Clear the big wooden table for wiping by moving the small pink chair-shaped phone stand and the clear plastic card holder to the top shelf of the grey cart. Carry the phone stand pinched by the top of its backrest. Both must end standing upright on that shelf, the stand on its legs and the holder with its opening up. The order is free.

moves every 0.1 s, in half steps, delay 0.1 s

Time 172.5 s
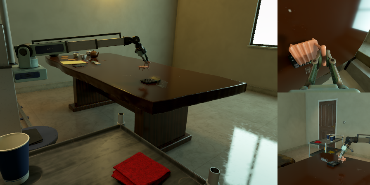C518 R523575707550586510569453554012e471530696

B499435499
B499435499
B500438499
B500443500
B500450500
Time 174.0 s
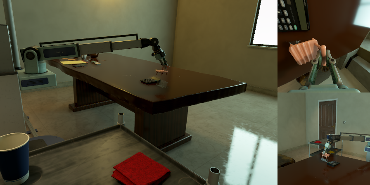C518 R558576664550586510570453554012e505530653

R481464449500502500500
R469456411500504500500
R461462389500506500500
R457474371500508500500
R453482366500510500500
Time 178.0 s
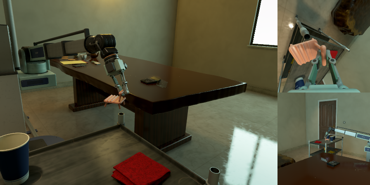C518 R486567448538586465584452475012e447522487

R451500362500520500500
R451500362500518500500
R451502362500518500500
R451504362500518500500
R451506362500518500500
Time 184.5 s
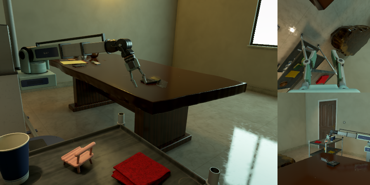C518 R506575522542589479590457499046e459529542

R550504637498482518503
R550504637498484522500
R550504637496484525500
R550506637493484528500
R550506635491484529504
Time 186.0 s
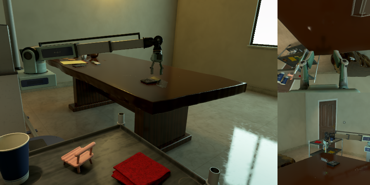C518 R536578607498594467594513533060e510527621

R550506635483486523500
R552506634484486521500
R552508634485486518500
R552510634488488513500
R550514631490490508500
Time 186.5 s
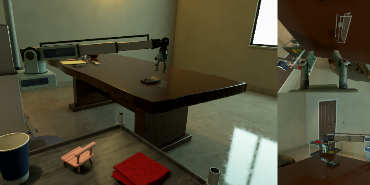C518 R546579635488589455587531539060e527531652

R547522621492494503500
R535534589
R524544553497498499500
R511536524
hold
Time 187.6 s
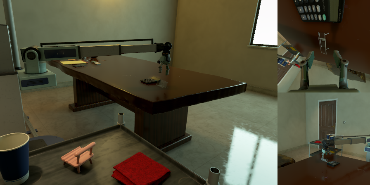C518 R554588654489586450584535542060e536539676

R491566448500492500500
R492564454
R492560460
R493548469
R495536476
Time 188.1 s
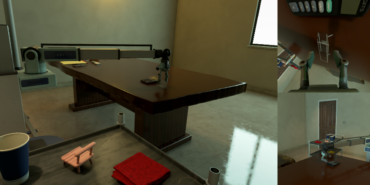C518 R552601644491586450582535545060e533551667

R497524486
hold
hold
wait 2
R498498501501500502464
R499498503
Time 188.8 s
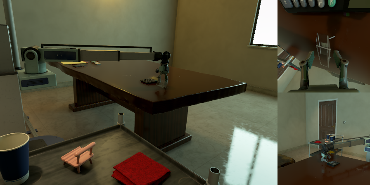C518 R552605642491586450582535545060e533556664

hold
R501500502500500500500
R500500500
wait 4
R500474500
R500446500
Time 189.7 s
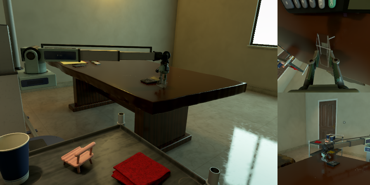C518 R551605642490586450582535545027e533555664

R500420500
R500414500
R500434500
hold
hold
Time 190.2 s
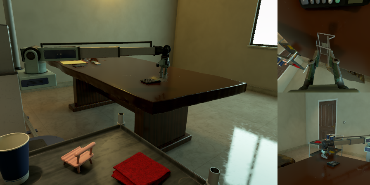C518 R551591642490586450582535545027e533543664

hold
hold
hold
R491482476
R483464449500498500500
R471454410500496500500
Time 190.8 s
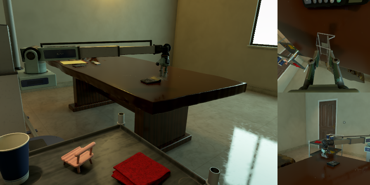C518 R551589642490586450582535545027e532542664

R462460386500494500500
R459472370500490500500
R454478363500488500500
R453484362500486500500
R455488361500484500500
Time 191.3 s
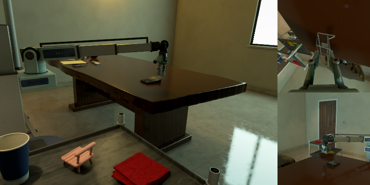C518 R544582619493586450580535549027e524535643

R455492361500482500500
R455494361498482501500
R455496359498482501500
R453496362500482500500
R453496362500482500500
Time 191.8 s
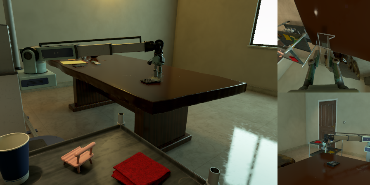C518 R535580590499586449573535558027e511533618

R453496362499482498500
R455496361499484498500
R455496361500484500500
R455494361498484501500
R455496359498482501500
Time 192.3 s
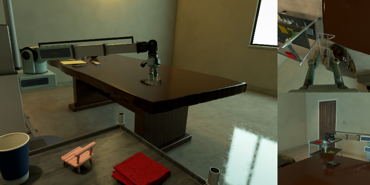C518 R526579561506586450566535567027e498533592

R455496359498482501500
R453496362500482500500
R453496362500482500500
R453496362500482500500
R455496361500484500500
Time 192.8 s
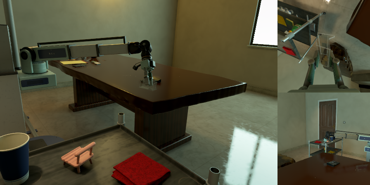C518 R517579532512586451556535575027e486532566

R455496361499484498500
R455496361499484498500
R453496360498482501500
R453496362498482501500
R455496361498482501500
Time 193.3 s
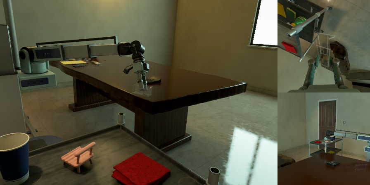C518 R508578503518586453547535581027e475532540

R453496362500484500500
R455496361500484500500
R453496360500482500500
R453498360500482500500
R453498360500482500500
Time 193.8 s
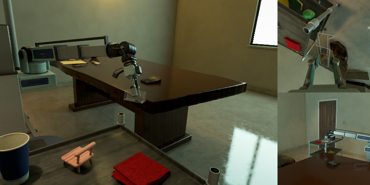C518 R499577474523586455536535587027e465531513

R455498361500484500500
R455500361498484501500
R455502361497484499500
R453506362497484499500
R453510362500484500500
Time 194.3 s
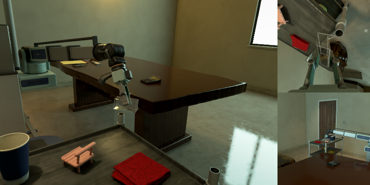C518 R490577445529586459525535590027e455531485

R455520367500488500500
R460532378500490500500
R469550411
R482560445
R490550474
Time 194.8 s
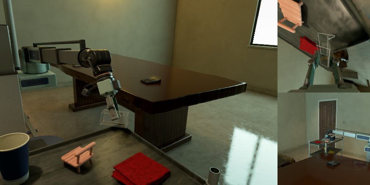C518 R482582419533586461517535592027e447535459

hold
hold
hold
hold
hold
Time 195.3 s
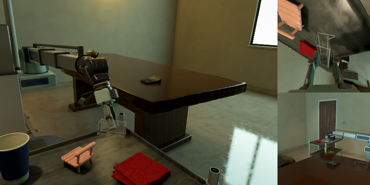C518 R480588415533586461517535592027e446541456

R500526500
R500550500
R502566499
R502562499
R501552502
R501540502
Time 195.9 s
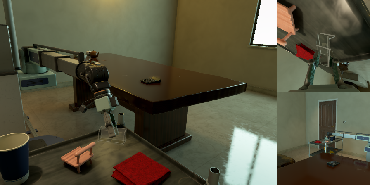C518 R481597415533586461517535592027e446549456

R500524500
R500512500
hold
hold
R500502500500500500522
hold
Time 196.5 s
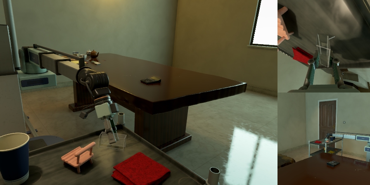C518 R481602415533586461517535592027e446553456

hold
hold
hold
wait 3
R491478510
R482454521
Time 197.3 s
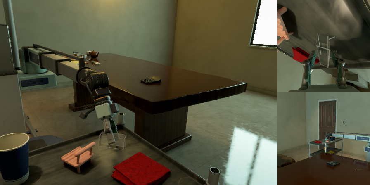C518 R481602415533586461517535592049e446554457

R472424534
R468406540500500500513
R465396543
R465392543500500500529
R466394540
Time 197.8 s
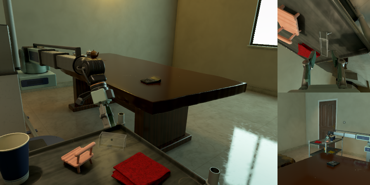C518 R475588422533586461517535592049e441541463

R469400537500500500522
R475412531
R480428527
R487452517
hold
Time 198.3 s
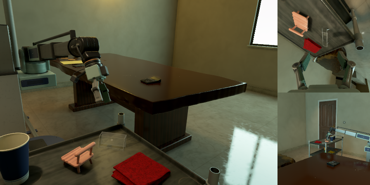C518 R469568429533586461517535592082e435523470

hold
hold
hold
hold
hold
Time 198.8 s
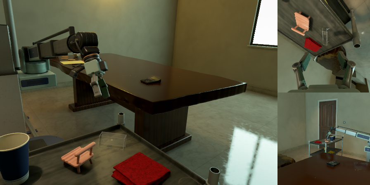C518 R468565430533586461517535592082e434521471

hold
hold
hold
hold
hold
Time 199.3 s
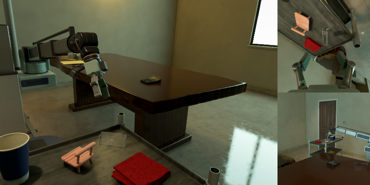C518 R468565430533586461517535592082e434521471

done
